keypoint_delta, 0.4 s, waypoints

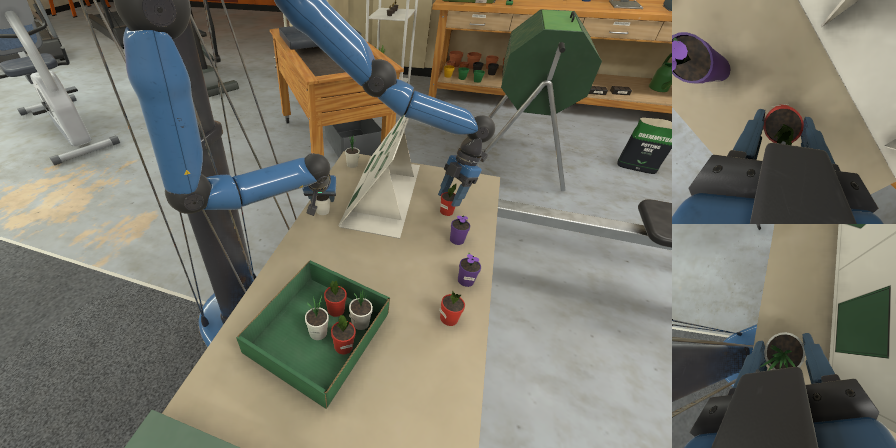R -62 716 967, 2 83 56, 100 1 -5, 52. L 337 714 948, -25 96 -13, -46 0 89, 52. Base. Camera 1573, -2 65 76, 100 3 0

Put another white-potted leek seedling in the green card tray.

R500355500505501500496501500 L476352505546515487541498496 B500500500
